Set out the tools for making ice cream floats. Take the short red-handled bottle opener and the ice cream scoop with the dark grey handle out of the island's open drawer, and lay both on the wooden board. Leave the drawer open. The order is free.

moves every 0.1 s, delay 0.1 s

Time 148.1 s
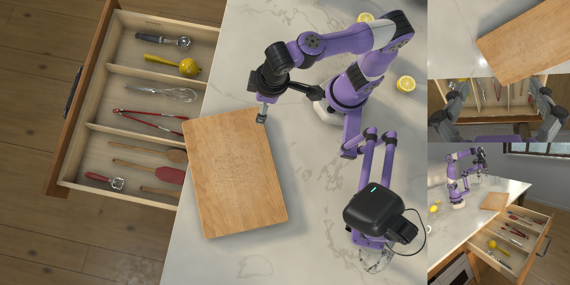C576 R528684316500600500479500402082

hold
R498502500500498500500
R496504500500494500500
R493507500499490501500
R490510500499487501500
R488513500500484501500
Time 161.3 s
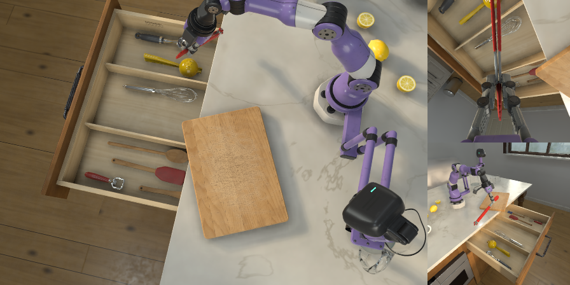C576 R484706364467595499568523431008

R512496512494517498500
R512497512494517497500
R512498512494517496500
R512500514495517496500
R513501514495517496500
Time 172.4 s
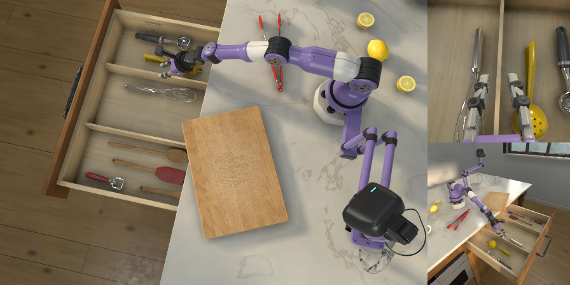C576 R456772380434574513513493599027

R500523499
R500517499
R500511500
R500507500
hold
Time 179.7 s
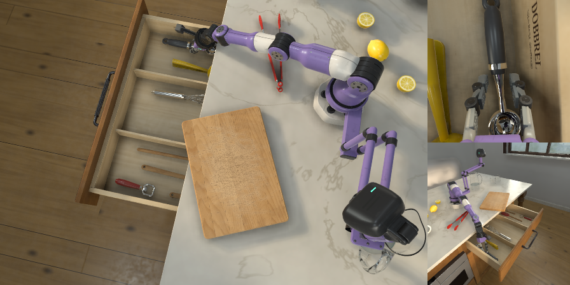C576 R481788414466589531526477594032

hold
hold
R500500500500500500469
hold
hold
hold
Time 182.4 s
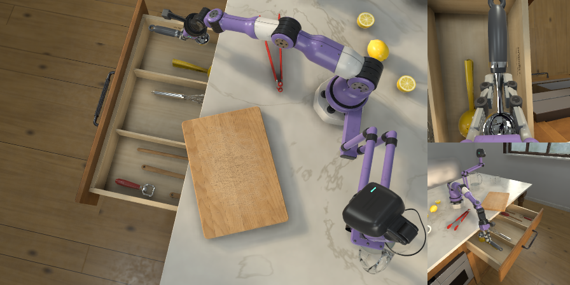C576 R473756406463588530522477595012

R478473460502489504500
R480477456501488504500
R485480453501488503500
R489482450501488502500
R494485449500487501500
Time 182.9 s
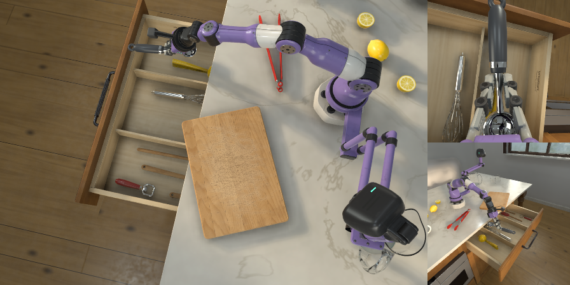C576 R463743382451584524502474597012

R499487449500487499500
R504489449500488498500
R509491449500488498500
R514492449500489498500
R518493450500489497500
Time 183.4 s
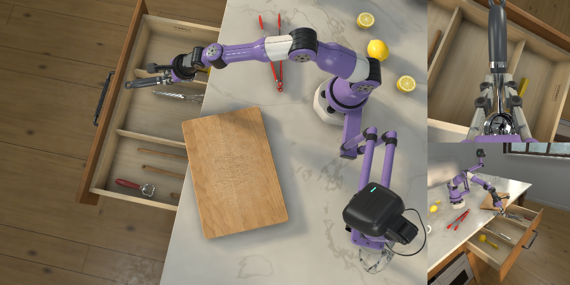C576 R465736354449585512479474594012

R522494452500489497500
R525495454500489497500
R528494455500488496500
R530494456501488497500
R532495457501488498500
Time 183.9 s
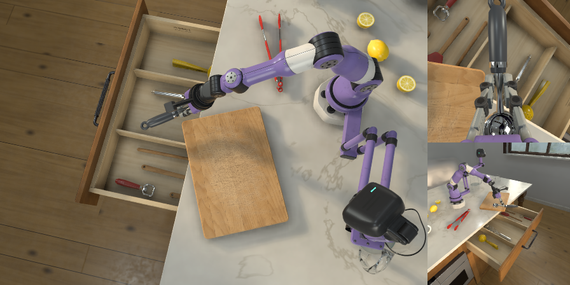C576 R479733327452587502457474587012

R533495458500487498500
R534495459500487498500
R534495460500487498500
R535496460499486499500
R535498460498485500500
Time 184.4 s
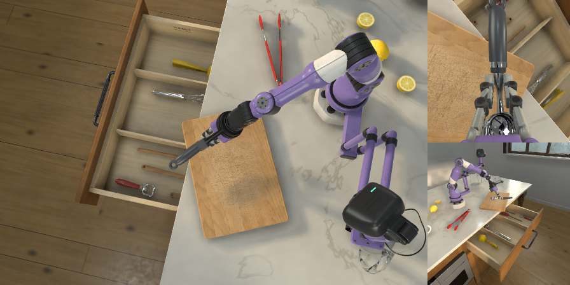C576 R498730304454589492437474573012

R535500460498485500500
R535503462499485499500
R532507466499486499500
R528511471498487499500
R520517479498491499500
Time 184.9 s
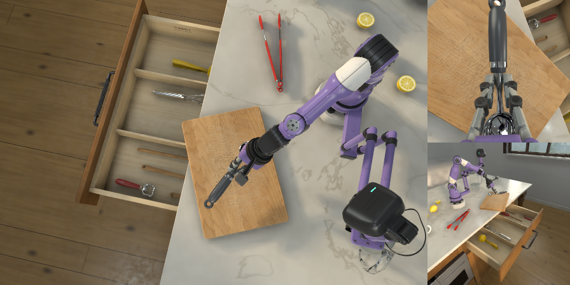C576 R516731284459588477419476553012

R513521487499494499500
R506520494
R502517499
R500512500
R500506500
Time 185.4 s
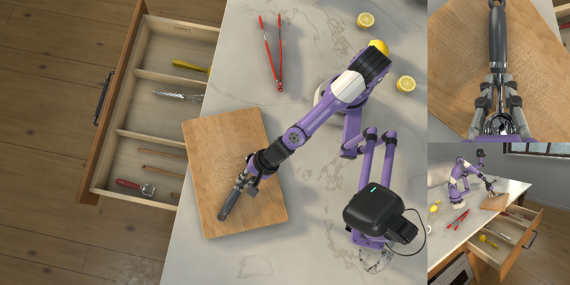C576 R521742279461588473415477547012

hold
hold
hold
R500501500500500500538
hold
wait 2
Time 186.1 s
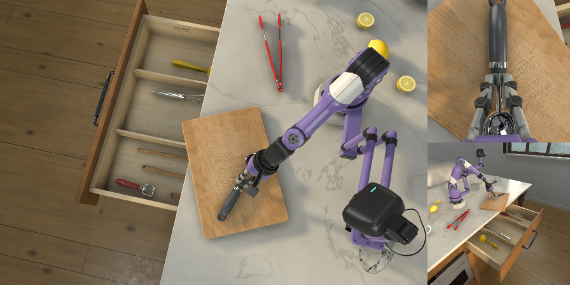C576 R521743279461588473415477548013

hold
hold
R500496500
R500489500
R500482501501499500500
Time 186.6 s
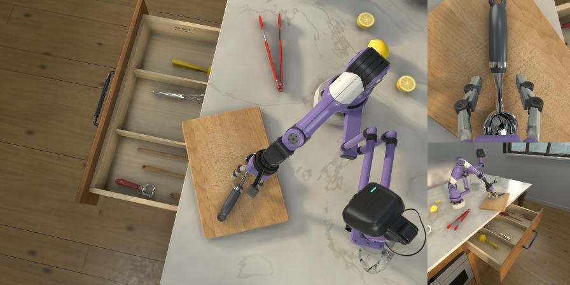C576 R521742279461588473415477548051

R499475501501498500500
R498475502502496502500
R498481504505493503500
R498487504506492503500
R498492504505493503500
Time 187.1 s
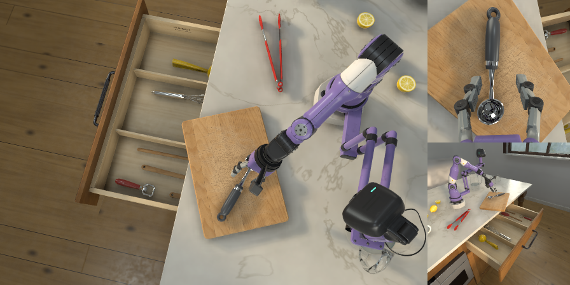C576 R521730280461588474413473541051

R499496503504495502500
hold
hold
hold
R499498502503496501500
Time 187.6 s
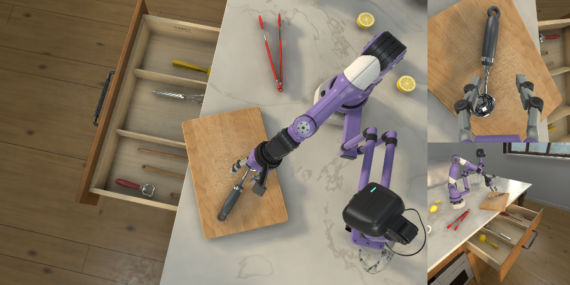C576 R520728281460588476411468532051

R498496505506492502500
R498496508508489503500
R498496510510487503500
R498496512511486503500
R498497513511486503500
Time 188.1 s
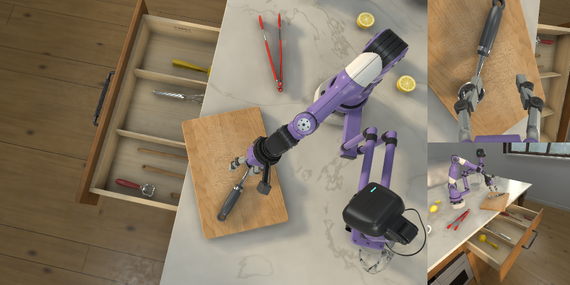C576 R519726285460590481408461510051

R499499513512487502500
R500500513512487501500
R501501514512487501500
R501501515513487500500
R501501515513487499500
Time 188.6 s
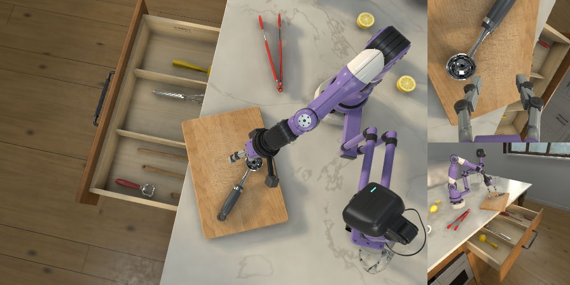C576 R519726293461592491411460476051

R501502516512487499500
R502503516512487499500
R503503516513487498500
R504503517513488497500
R504503518513488496500
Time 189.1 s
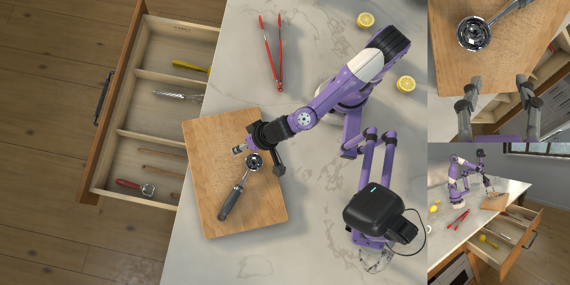C576 R520727302464593504421472446051

R505503518512488495500
R506503518512488495500
R506503518513488495500
R506504519513488494500
R507504519512488493500
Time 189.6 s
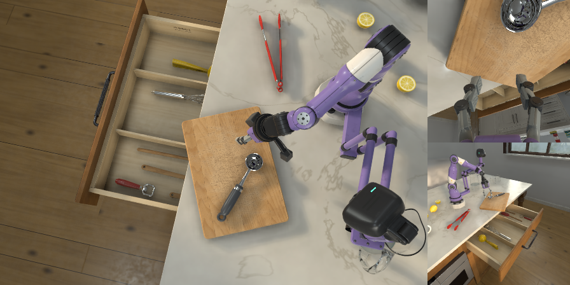C576 R523729312471594519435495424051

R508503519512489493500
R509503519512489492500
R509503519512489492500
R509502520512489491500
R509502520511489491500
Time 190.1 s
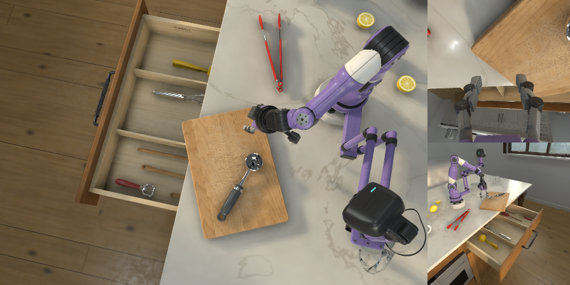C576 R528730323478592534455522414051

R510502519511489491500
R510501519511490490500
R510501519511490490500
R510501518511489490500
R510500518511489490500
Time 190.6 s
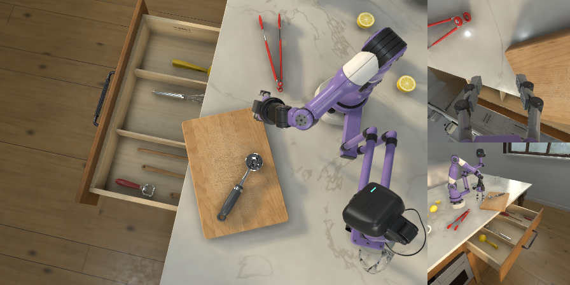C576 R534731334486586549480546414051

R510499518511490489500
R510499518510490489500
R509499517510490489500
R509499516510490489500
R509499515510490489500
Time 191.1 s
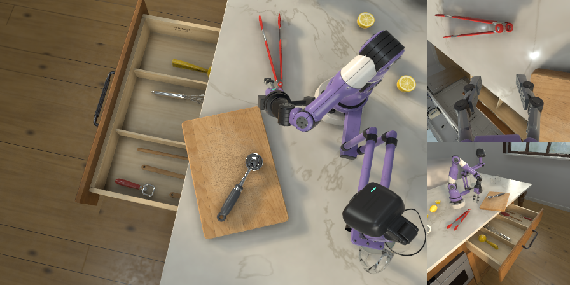C576 R539731344492577563509563423051

R508498515510490488500
R507498514509490488500
R507498514509490488500
R507498513509490488500
R506498512508490487500
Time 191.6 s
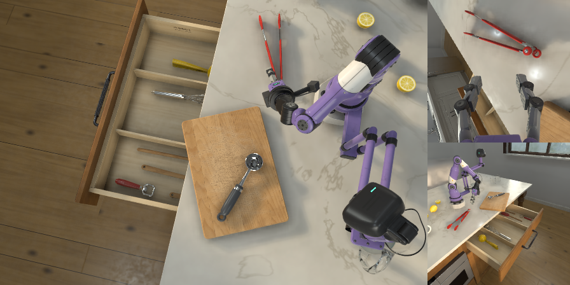C576 R543729352495566575538570440051

R505498512508490487500
R505498512508490487500
R505499510508490487500
R505499509508490487500
R504499509507491487500
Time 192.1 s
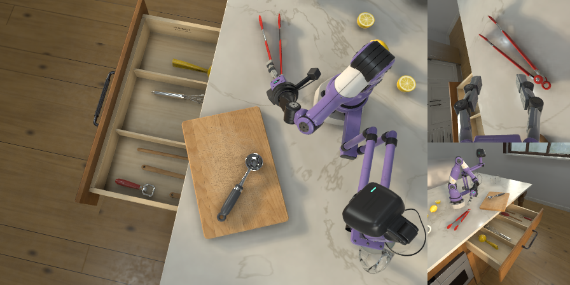C576 R546729358495555583566565461051

R504499509507491486500
R504500508507491486500
R503501508506491486500
R503501508506492486500
R504502507506492485500
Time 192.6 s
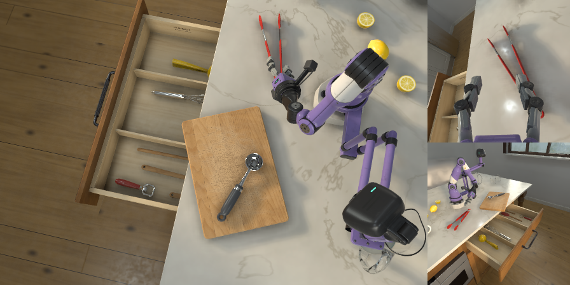C576 R548729363493546588586547482051

R504503506506492485500
R503504506505492485500
R503504506505492485500
R503506505505493485500
R503508505505494486500
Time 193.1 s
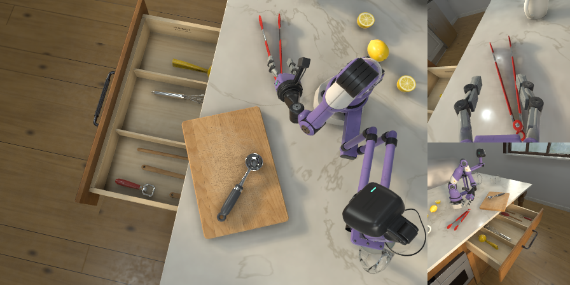C576 R550731367492538592598521500051

R504509504504495488500
R503511503502496490500
R502512502501498493500
R501512501501499495500
R500508500
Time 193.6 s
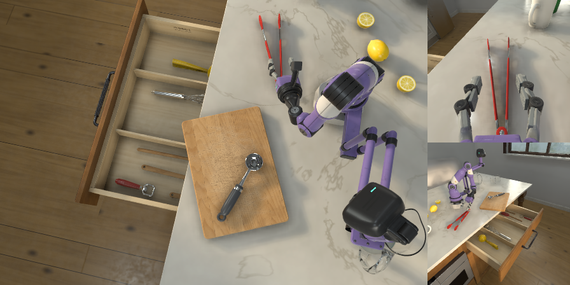C576 R552737369492534594600501508051

hold
hold
hold
R500506500
R500513499
R500517499
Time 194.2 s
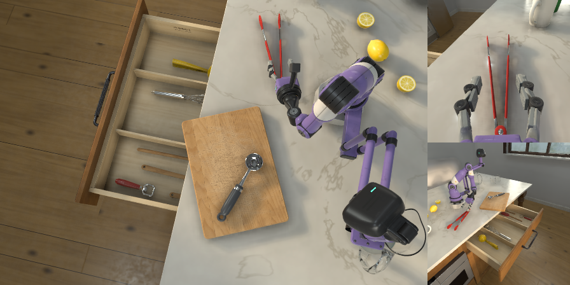C576 R551739369492534594600500509051

R500518499
R500516499
R500513499
R500508500
R500505500
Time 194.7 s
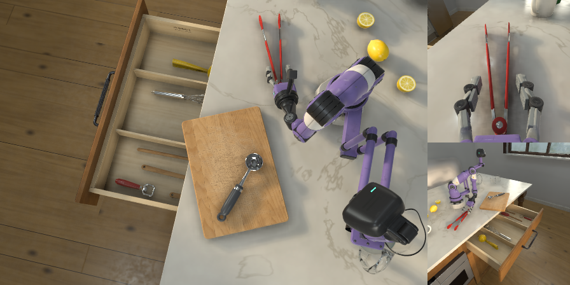C576 R552748368492534594600500508051

hold
hold
hold
R500500500500500500476
hold
hold
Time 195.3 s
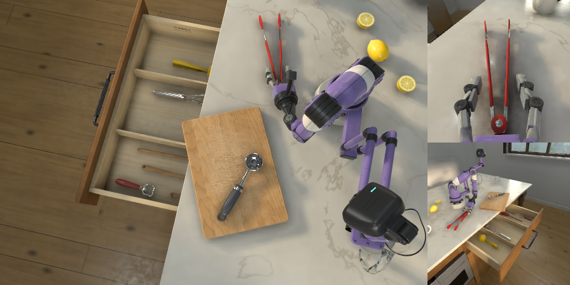C576 R552749368492534594600500508051

hold
hold
R500500500500500500497
hold
hold
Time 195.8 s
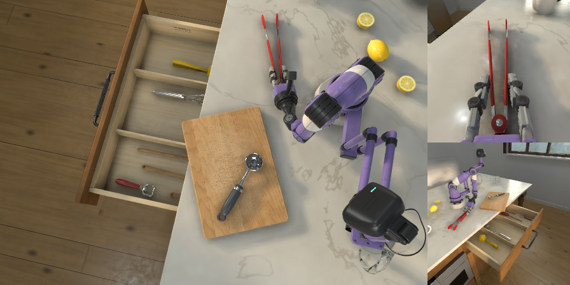C576 R552749368492534594600500508026

R500498500
R500496500
R500492500
R500488500
R500488500
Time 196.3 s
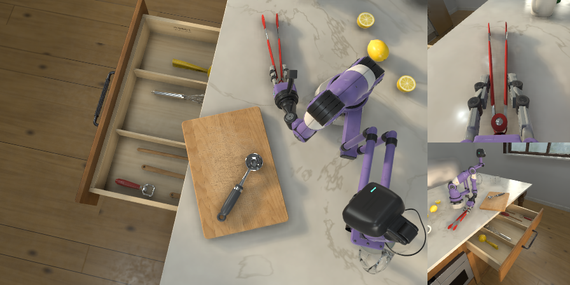C576 R552746368492534594600500508026

R500490500
R500494500
hold
hold
R500500500500500500490
R500500500500500500490
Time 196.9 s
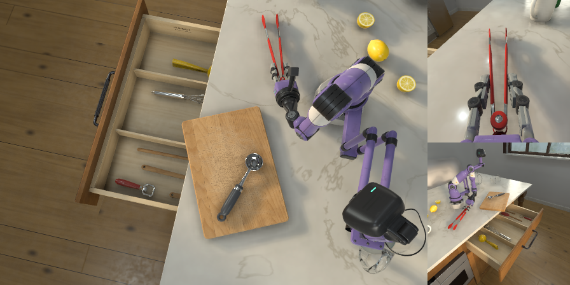C576 R552743368492535593600500508026

R500500500500500500490
hold
hold
R500500500500500500490
R500499500500500500491
R500499500500500500493
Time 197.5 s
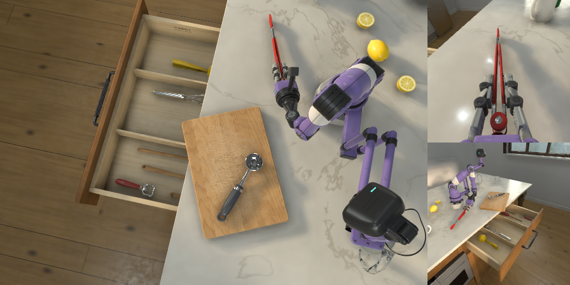C576 R552743368492535593600500508014

R499499500501500500493
R497494501501500500493
R495487501
R491479501
R487475500500499501500
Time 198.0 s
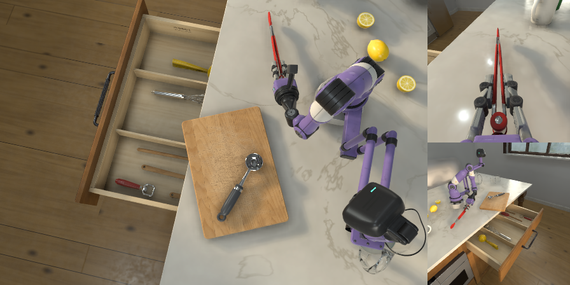C576 R550739369492535593600500508013

R479477494498496501500
R472481487497493501500
R472486483497492501500
R474491482497492501500
R478494484497493501500
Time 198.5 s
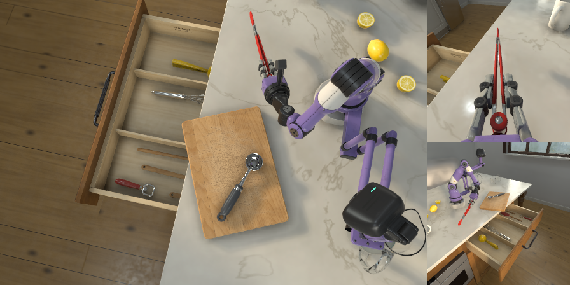C576 R537728363483540590598502518013

R483496488497494500500
R491498493
hold
hold
hold
R491499493499497500500
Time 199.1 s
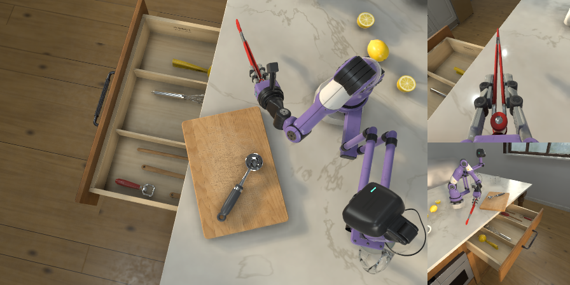C576 R531727358477543587597503524013

R481497485497494500500
R473496478495492500500
R467496473493489499500
R463497470492488498500
R460498468492487498500
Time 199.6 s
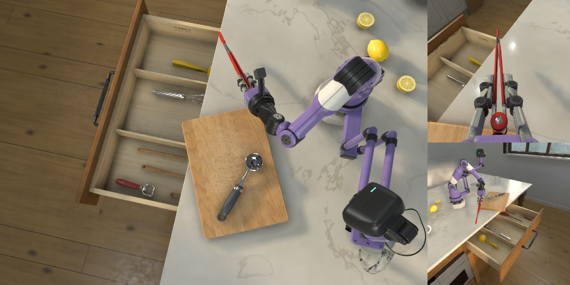C576 R520726349468551580593504536013

R459500468492486498500
R459501469492486498500
R458502470492486498500
R457504472492485497500
R457506474491485497500
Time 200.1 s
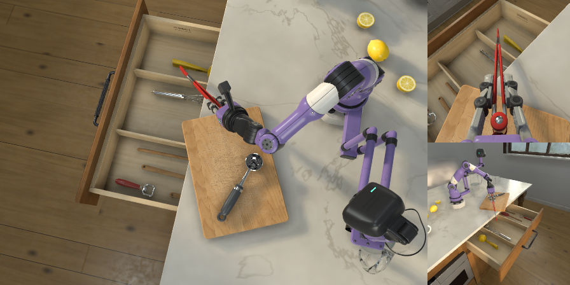C576 R497726332453564561582506557013

R457507475491485497500
R459508476492484498500
R462509478493484498500
R466508479493484498500
R470508480493484498500
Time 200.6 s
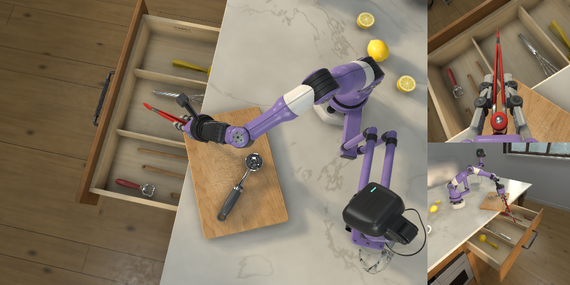C576 R474730318445576535564511576013

R474508480494484498500
R478507479495483498500
R484506477495483498500
R489505476496484497500
R493504475497484498500
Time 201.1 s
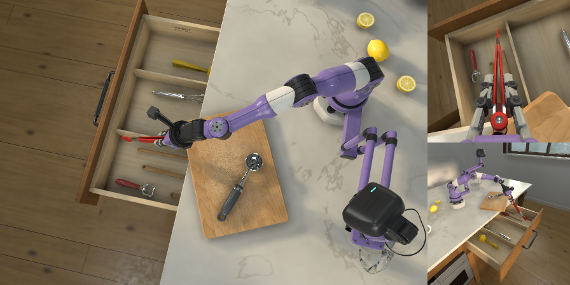C576 R461735307443582508538518591013

R497503475497485498500
R501503476498487498500
R503505478499488499500
R504507480500490499500
R504509483500493499500
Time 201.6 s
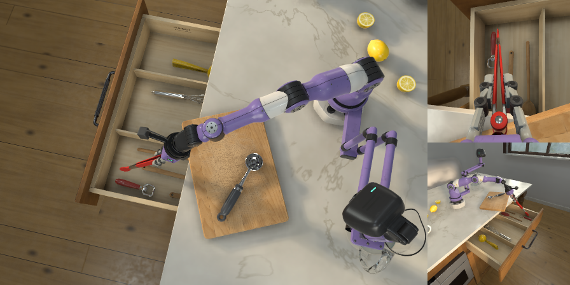C576 R460737293447584490513520597013

R503511489500495499500
R502511494
R500506498
hold
hold
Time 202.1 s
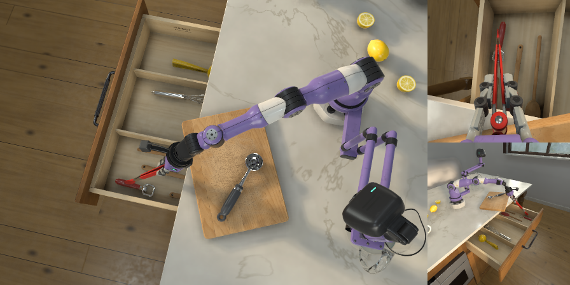C576 R462742288450585486506520598013

hold
R499506499500500502500
R497513498501500504500
R496516497503500505500
R497515497503501505500
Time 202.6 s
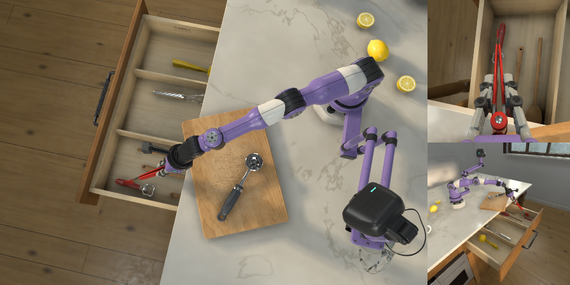C576 R461746288446583487505519598013

R497513497502501505500
R498511498502500504500
R498508499501500503500
R499506500
R501504500
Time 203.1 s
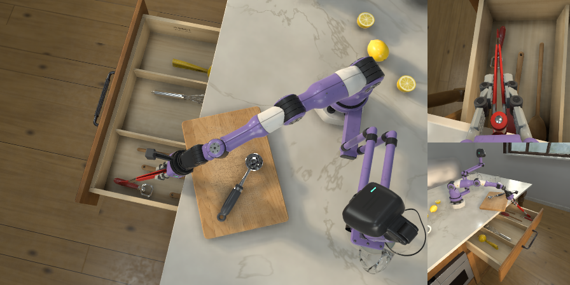C576 R459752286439579490505516599013

hold
hold
R499499500501500500500
R499499500
R500499499500500501500
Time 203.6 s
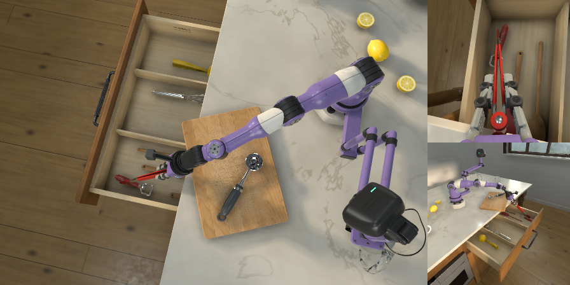C576 R459753286441580491505515599013

hold
hold
R499497500
R499494501
R498494503
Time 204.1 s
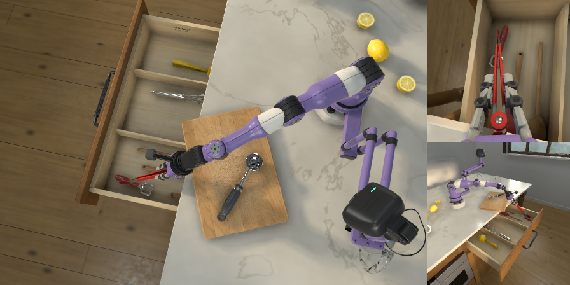C576 R459752286440580491505515599013

R498496506
R498499506
R498500504
hold
hold
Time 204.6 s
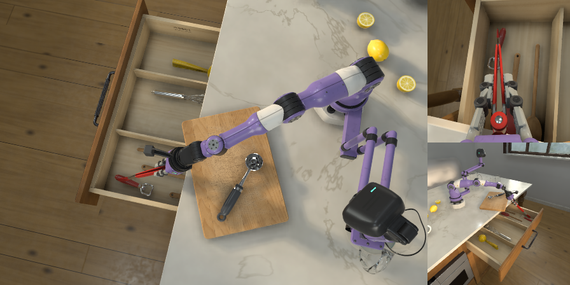C576 R458751289440580491505515599013

hold
R500500500500500500513
hold
hold
R499499500
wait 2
R500500500500500500497
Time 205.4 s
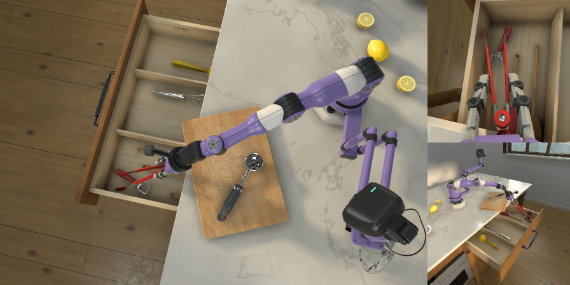C576 R458751289440580491505515599028

hold
hold
hold
hold
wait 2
R500498500
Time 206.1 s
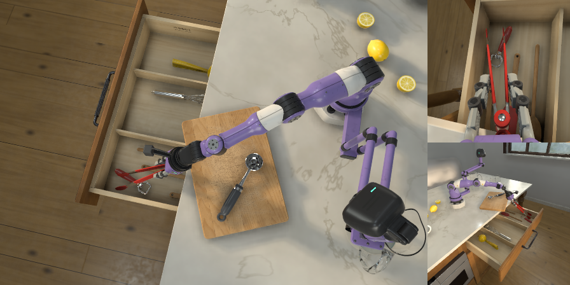C576 R458751289440580491505515599026

R500496500
R500495500
R500494500
R500495500
R500496500
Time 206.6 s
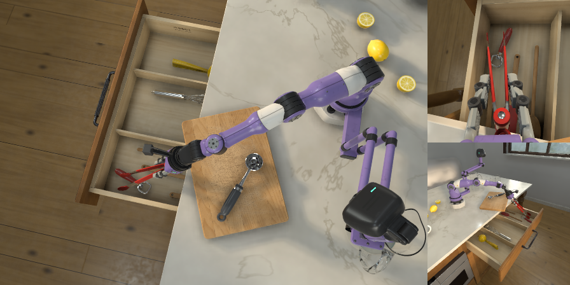C576 R458749289440580491505515599026

hold
hold
hold
R500500500500501503500
R500501501500501506500
R500501503500501507500
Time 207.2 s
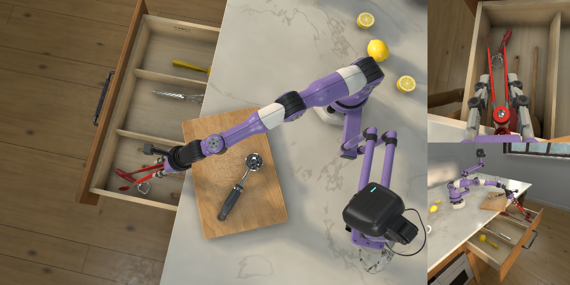C576 R458748289439579491505515599026

R501501505500501508500
R501501507501501508500
R501500508501502507500
R501500507500502507500
R500501506500501507500
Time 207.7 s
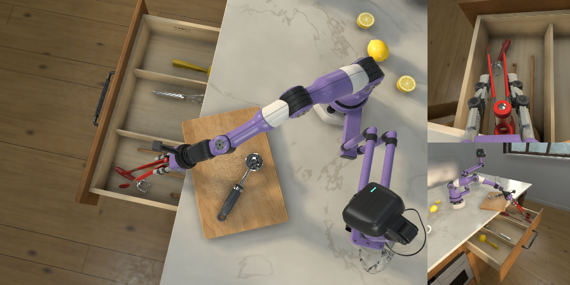C576 R459749292428569493505515599026

R500501504501501505500
hold
R500500500500500501500
hold
hold
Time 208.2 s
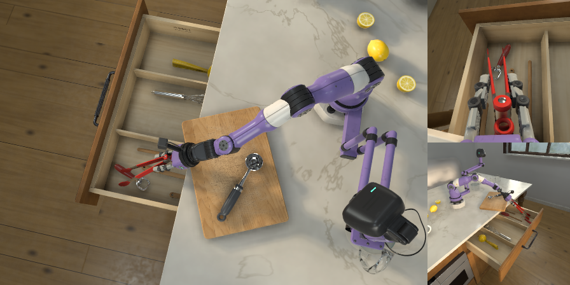C576 R459749294423563494505515599026

hold
R500500500500500500490
R501500500500500500490
R501500500500500500490
R500500500
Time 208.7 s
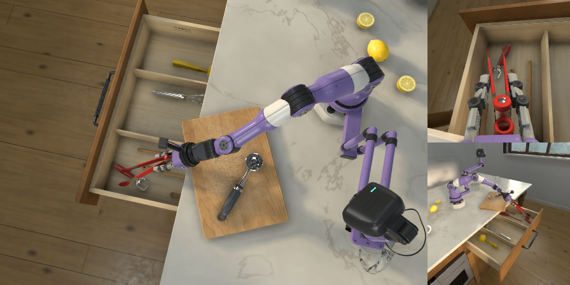C576 R459749294422563494505515599026

hold
R500500500500500500490
R500500500500500500491
R500499500500500500492
R500499500500500500493
